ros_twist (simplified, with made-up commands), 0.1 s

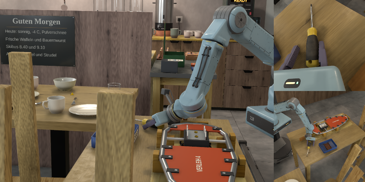R 636 33 7, 46 -69 -56, -83 -55 1, 58. Base. Camera 1077 1417 445, -25 -95 -21, -97 25 2

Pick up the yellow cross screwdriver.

twist: {linear: {x: 0.000, y: 0.000, z: 0.000}, angular: {x: 0.00, y: 0.00, z: 0.00}}
gripper: {position: 0.018}
cmd_vel: {linear: {x: 0.000, y: 0.000}, angular: {z: 0.00}}
